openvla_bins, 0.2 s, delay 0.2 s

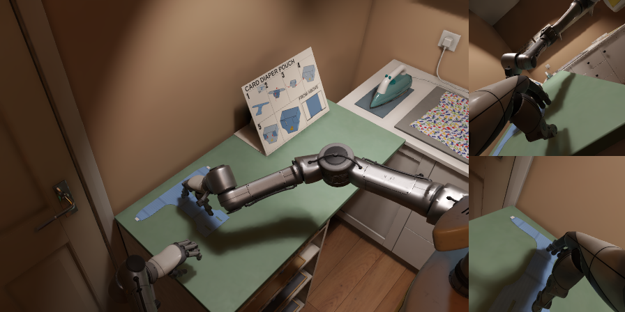R -130 166 1439, -1 70 72, -72 -50 48, 104, tips 9 -10 133, 25 112 135, 6 113 135, -11 113 131. L -134 328 1264, 37 33 87, -60 80 -5, 43, tips 14 -21 134, 25 -80 135, 6 -81 135, -11 -82 131. Base. Camera 1190, 0 -71 -71

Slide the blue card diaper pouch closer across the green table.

129 141 139 128 128 128 255 128 128 128 128 128 128 128 128 128 128 128 128 128 128 128 128 128 128 107 128 128 128 128 128 128 128 128 128 128 128 128 128 128 128
